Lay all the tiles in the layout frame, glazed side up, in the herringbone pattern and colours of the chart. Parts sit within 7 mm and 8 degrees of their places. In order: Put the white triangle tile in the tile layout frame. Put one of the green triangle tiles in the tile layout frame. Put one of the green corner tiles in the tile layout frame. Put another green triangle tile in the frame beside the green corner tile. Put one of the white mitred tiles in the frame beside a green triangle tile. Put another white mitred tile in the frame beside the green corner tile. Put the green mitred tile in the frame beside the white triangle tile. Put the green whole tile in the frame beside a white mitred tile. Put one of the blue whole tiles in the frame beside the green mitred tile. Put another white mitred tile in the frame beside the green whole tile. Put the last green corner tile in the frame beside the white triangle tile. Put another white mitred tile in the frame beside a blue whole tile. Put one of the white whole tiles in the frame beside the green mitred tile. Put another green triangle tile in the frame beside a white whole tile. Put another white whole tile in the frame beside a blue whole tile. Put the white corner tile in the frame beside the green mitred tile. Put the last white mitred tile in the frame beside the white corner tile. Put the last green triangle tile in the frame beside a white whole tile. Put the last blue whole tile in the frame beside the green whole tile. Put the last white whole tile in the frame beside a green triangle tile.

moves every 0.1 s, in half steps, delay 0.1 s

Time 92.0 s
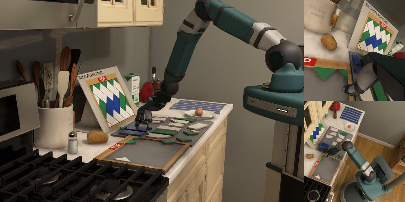C512 R495621686486599491443499582042t515508624i515585625m506544574e552492640

R575502606497532506500
R577498607497532506500
R579500607499530506500
R577502605499530506500
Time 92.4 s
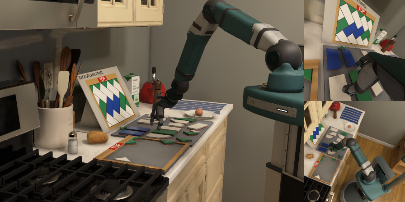C512 R509621708480598493464500593042t515508624i515585625m506544574e561494650

R575504606499530506500
R575506604499528506500
R574508600499526506500
R569510591499524506500
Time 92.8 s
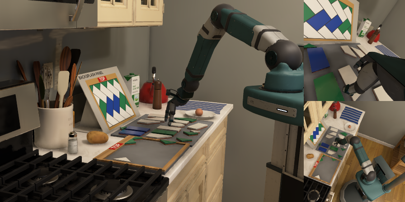C512 R524622730474597496485500599042t515508624i515585625m506544574e570500659

R555510575501520504500
R540508555501514504500
R524504530
hold
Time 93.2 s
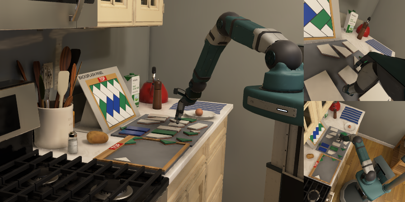C512 R536624745470595499499500600042t515508624i515585625m506544574e576507664

hold
hold
hold
hold
hold
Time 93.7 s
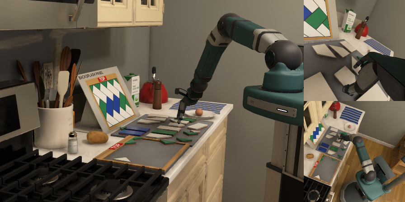C512 R537624747470595500500500600042t515508624i515585625m506544574e577507665

R492510501
R486522502
R484526502500500502500
R488524502
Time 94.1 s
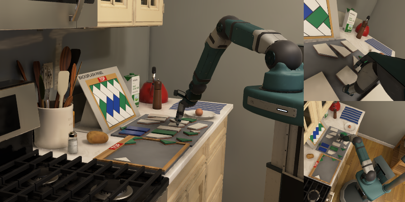C512 R535627747470595500500500600042t515508624i515585625m506544574e576510665

R492520499
R492516499
R496504499
Rt500501500
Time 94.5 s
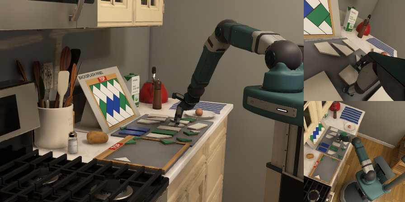C512 R533630747469595500500500600042t515508624i515585625m506544574e575513666

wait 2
Rt501504500i500495500
hold
Ri500495500
Rt500504500i500495500
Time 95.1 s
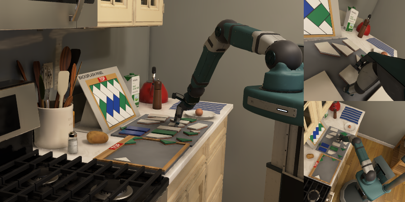C512 R533630747469595500500500600039t515509624i515582625m506544574e575514666

R502502502t500505500i500495500
Rt499500500i500495500
Rt500502500i500498500
R502502500t500507500i500495500m500500498
Rt500512499i501491499m500500497
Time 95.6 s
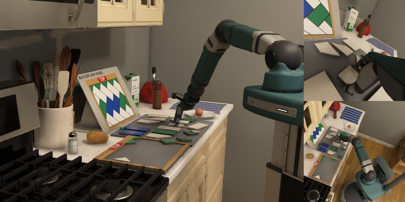C512 R533630747469595500500500600036t516509624i515577625m506544574e575514666

Rm500500497
R502498500t500512499i501488498m500500497
R502488500m500500497
R500476500m500500497
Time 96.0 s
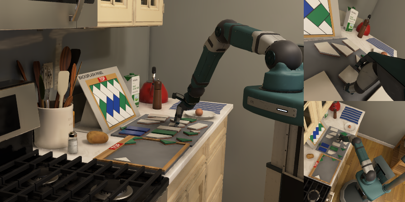C512 R534629747469595500500500600033t515512624i516577626m506544570e575513666

R500466500m500500497
R500470498
Rt501512499m500500497
hold
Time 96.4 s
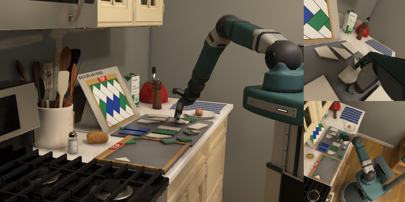C512 R534623747469595500500500600033t515512624i515576625m506544567e575509665

Rm500500497
hold
R500492490500498500500
R498478475500496498500m500501499
R495472451501490496500
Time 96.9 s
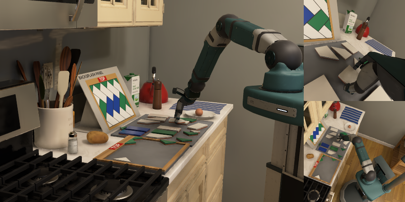C512 R534623746469595500499500600033t515512624i515576625m506544564e575508664

R492478418501484494500
R490486393501480492500
R490492381501478490500
R489498375501476490500
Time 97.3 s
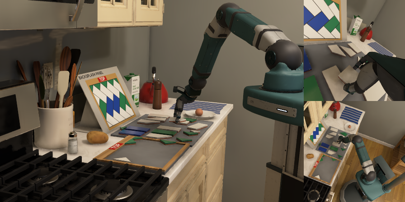C512 R532619731473596498490499599034t515512624i515576625m506545563e574496659

R487500373500474490500
R485500370500472490500
R485500370501472490500
R485504370501470490500
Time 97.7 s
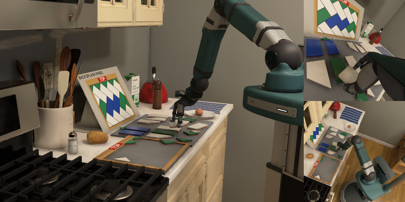C512 R531618705481598496472499596034t515512624i515576625m506545563e570486651

R485506370501468490500
R483508374503468490500
R481512382503468492500
R485514397501472492500
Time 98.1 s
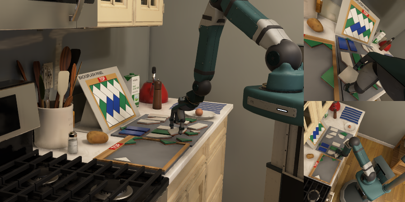C512 R529619679489599495451499587034t515512624i515576625m506545563e564482643

R492512422501478494500
R496508449500486498500
R496504475
hold
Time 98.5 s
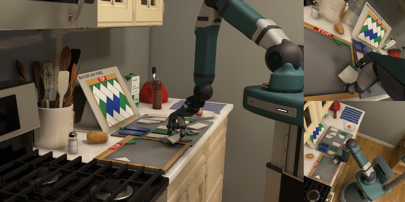C512 R527622662494600495438500578034t515512624i515576625m506545563e558482638

R496500497
R498500498
hold
R502500500
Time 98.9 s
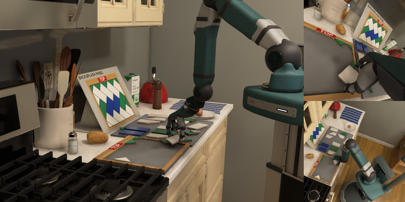C512 R527622661494600495437500578034t515512624i515576625m506545563e557482638

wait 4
Rt502512499
hold
hold
R498506502
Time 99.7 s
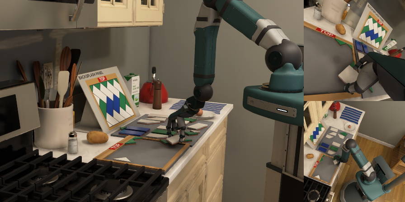C512 R527622661494600495437500578034t516512624i515576625m506545563e557482638

R498512502500502502500
R500514502
R500514502
R500510500
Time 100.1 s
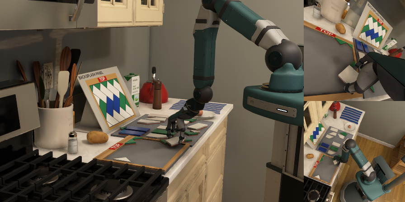C512 R527624661493600495438500578034t516512624i515576625m506545563e556484639

R500506500
hold
hold
hold
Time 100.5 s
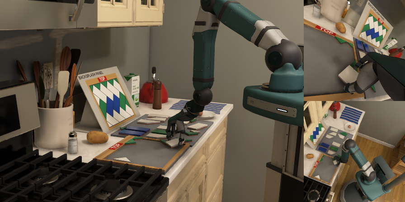C512 R527626662493600495438500578034t516512624i515576625m506545563e556486640

Rt500506500i500494500
Rt500499500i500499500
Rt500498500i500502500
Rt500496500i500504500
Rt500496500i500504500
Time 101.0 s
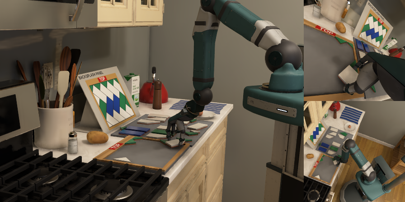C512 R527626662493600495438500578037t516510624i515578626m506545563e556486640

Rt500499500i500505500m500499504
Rt500501500m500498507
Rm500498507
Rm500500506
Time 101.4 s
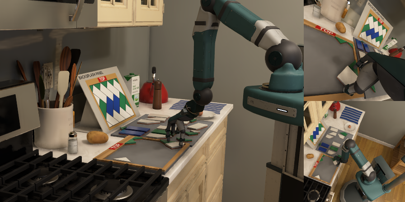C512 R527626662493600495438500578040t516508624i515583626m506543568e556486640

Rm500501504
Rm500501503
hold
Rm500500501
R500498500t500501500
R500492500
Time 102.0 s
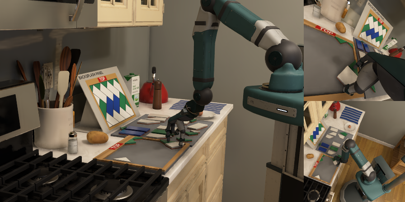C512 R527626662493600495438500578040t516509624i515583626m506543574e556486640

R501484506498502500500
R502480516498506502500
R506480543497516506500
R513484577497528510500
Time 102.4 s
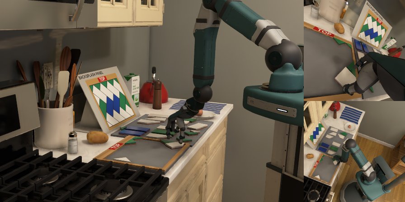C512 R527623663492600494440500580039t516509624i515583626m506543574e557483639

R523492605496538514500
R530498620497544518500
R536500625497544518500
R535500627497542518500
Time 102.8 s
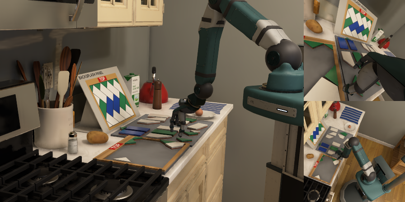C512 R530621683481598495462498592039t516509624i515583626m506543574e564484646

R533500626499540518500
R531500628499538520500
R531502628499538520500
R531502626501536520500
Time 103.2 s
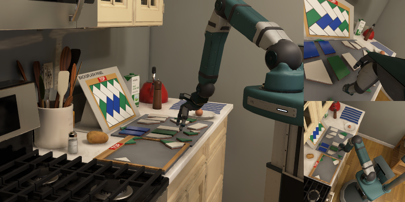C512 R536621709468595500491497600039t516510624i515583626m506543574e572490655

R533504626501534520500
R531506626501532520500
R530510624503530521500
R531514618503528519500
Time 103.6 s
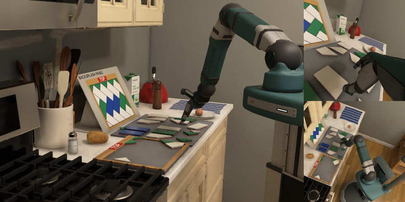C512 R541621735455589509516498599039t516510624i515583626m506543574e578499662

R527514601502524516500
R521510578502518512500
R515508549503512509500
R509504522
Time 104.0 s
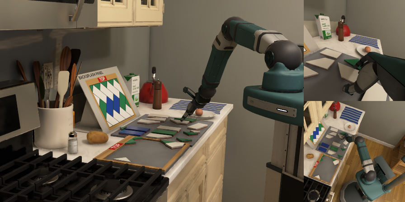C512 R545624757447583518533500594039t516510624i515583626m506543574e582512668

hold
hold
hold
hold
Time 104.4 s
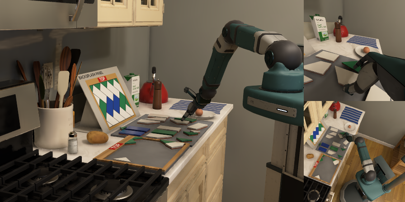C512 R546624760446582520535500594039t516510624i515583626m506543574e583514668

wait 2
R489510506502500502500
R478520513501500504500
R474526512501500504500
R478524509
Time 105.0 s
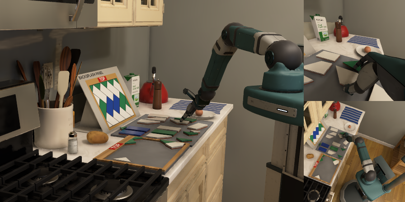C512 R544626761445581521535500594039t516510624i515583626m506543574e582518669

R490516502502500502500
R496510499
R500504500
hold
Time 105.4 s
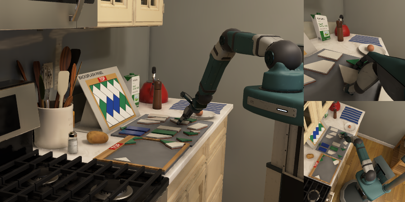C512 R541630762444580521535500594039t516510624i515583626m506543574e581522669

Rt499501500
hold
Rt499505500i500496500
hold
Ri500496500
Rt499504500i500495500
Rt499504500i500495500
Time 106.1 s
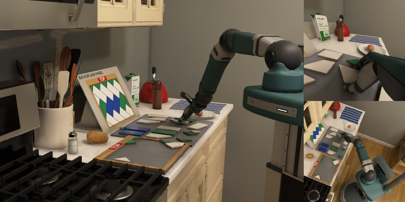C512 R541630762444580521535500594034t516513625i516579626m506543574e581522669

Ri500499500
Rt499502500i500498500
Rt499506499i500493499m500500498
Rt500510499i501489499m500500497
Rm500500497
Rt500512498i501488498m500500497
R500492500m500500497
R500482500t499512499m500500497
R500468500m500500497
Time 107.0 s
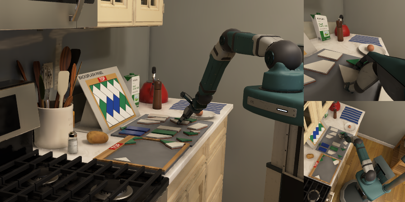C512 R541629762444580521535500594031t516514624i516577626m506544569e581522669

R500466500
R500476500t502512499m500500497
hold
hold
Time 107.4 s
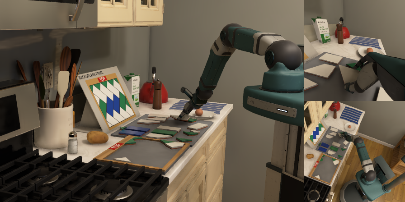C512 R541624762444580521535500594031t515514625i515577625m506544566e581517668

Rm500501498
R498494498500498498500
R495478491499492492500
R491460480496484483500
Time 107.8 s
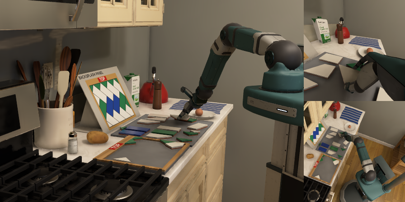C512 R541623762444580521535500594032t516514625i515576625m506544563e581517668

R483440465494474473500
R477432454493464465500
R472442447492454458500
R468464443492450456500
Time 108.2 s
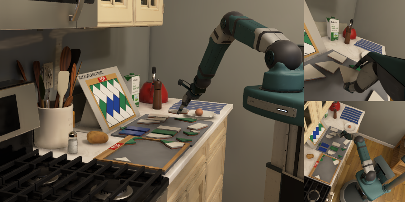C512 R539613755457590510517498598032t516514625i515576625m506545563e580504665

R468482443492448458500
R468494443490446460500
R468498443490446462500
R467498440491444464500
